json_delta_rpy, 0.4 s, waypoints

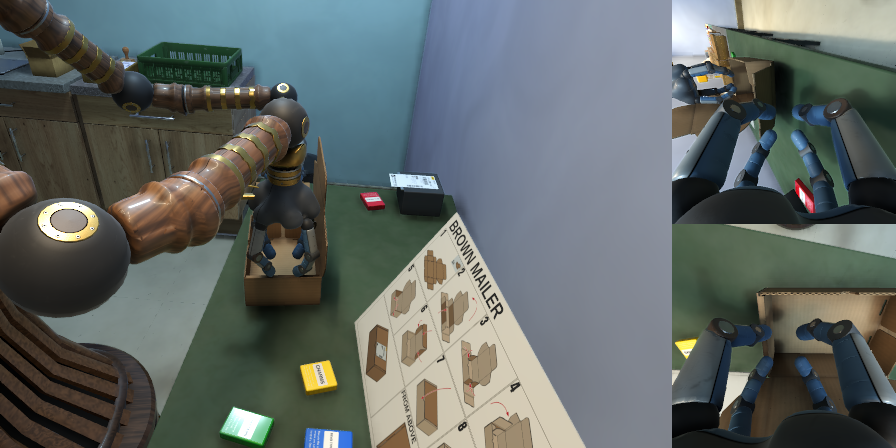R 659 -89 893, 0 -2 -100, 73 68 -1, 56, tips 0 -38 179, 37 0 179, 0 38 179, -38 -1 179. L 672 274 874, -3 -85 -53, -69 40 -60, 40, tips 0 30 179, 29 0 179, 0 -29 179, -30 0 179. Base. Camera 631 -797 1453, 15 82 -55, 99 -13 6

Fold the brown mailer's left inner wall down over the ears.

{"right": {"position": {"x": -1.2, "y": -0.9, "z": -8.7}, "rotation": {"roll": 0.9, "pitch": 0.1, "yaw": 0.0}, "grip": 0.32, "thumb": {"thumb_x": 0.0, "thumb_y": -7.2, "thumb_z": 2.2}, "index": {"index_x": -0.2, "index_y": 0.2, "index_z": 0.1}, "middle": {"middle_x": 0.1, "middle_y": -0.1, "middle_z": 0.0}, "ring": {"ring_x": -11.1, "ring_y": 3.1, "ring_z": 3.0}}, "left": {"position": {"x": -2.4, "y": -59.2, "z": -10.4}, "rotation": {"roll": -4.3, "pitch": -0.1, "yaw": 0.4}, "thumb": {"thumb_x": 0.0, "thumb_y": 0.2, "thumb_z": 0.2}, "index": {"index_x": 0.8, "index_y": 0.0, "index_z": 0.1}, "middle": {"middle_x": 0.0, "middle_y": -0.4, "middle_z": 0.2}, "ring": {"ring_x": -0.6, "ring_y": 0.0, "ring_z": -0.1}}, "base": {"forward": 0.0, "left": 0.1, "turn_left": 0.0}}
